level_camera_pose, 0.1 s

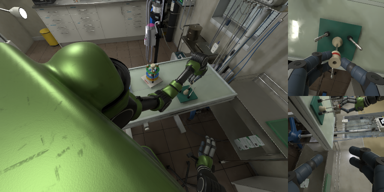R 340 615 104, 46 17 87, 8 -99 15, 49, tips 0 -34 145, 12 33 146, -12 33 146. L 388 625 551, -4 100 0, 93 4 35, 13, tips 0 15 145, 12 -15 146, -12 -14 147. Base. Head 52 57. Camera 812, 0 84 55, 100 0 0
R585654276546517587508401515049t500500500i500500500m500500500 L597656388496600500593504535013t500500500i500500500m500500500 B500500500 E500500

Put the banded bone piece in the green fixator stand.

L597659389496600500594504535000t500494498i500506498m500506498
